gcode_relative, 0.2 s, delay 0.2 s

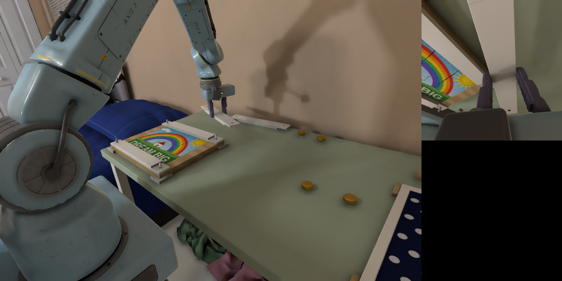R 564 169 88, 0 0 -100, 93 -37 0, 35. Base. Camera 46 -381 341, 60 67 -42, 71 -70 -10

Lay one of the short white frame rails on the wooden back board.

G91 G1 X-43.4 Y-10.8 Z-0.6 A0.4 B0.2 C-18.8 S25.3
